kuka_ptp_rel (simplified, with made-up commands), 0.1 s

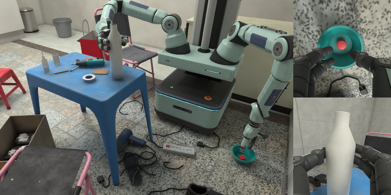R joints 78 55 76 114 42 28 -48, 657 -238 699, 64 77 1, 77 -64 0, 50, tips 0 -42 176, 15 31 177, -15 31 177. L joints 28 66 -22 119 -8 -18 145, 333 438 105, 0 0 -100, 96 -28 0, 38, tips 0 31 176, 15 -30 178, -15 -29 178. Torso joints 72. Camera 1383 370 1011, -72 -43 -54, -52 86 2

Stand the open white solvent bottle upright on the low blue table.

R: PTP_REL {A1 -0.07, A2 1.33, A3 -0.69, A4 0.04, A5 -0.50, A6 -0.27, A7 -0.86}
R: GRIP(35.5)
L: PTP_REL {A1 -0.86, A2 -1.53, A3 -0.60, A4 1.27, A5 -1.31, A6 0.42, A7 1.14}
L: GRIP(37.6)
SET_torso({t1 8.4})
